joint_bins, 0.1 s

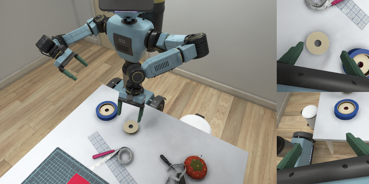R joints 74 29 -49 91 111 -89 138, 443 -42 893, -20 72 -66, 97 26 -1, 110. L joints -45 130 44 103 -84 62 55, 517 322 835, 39 6 -92, 15 -99 0, 92. Torso joints 41. Camera 906 608 1506, -59 -36 -73, -52 85 0

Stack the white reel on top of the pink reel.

128 128 128 128 128 128 128 255 127 125 127 128 127 127 128 212 128
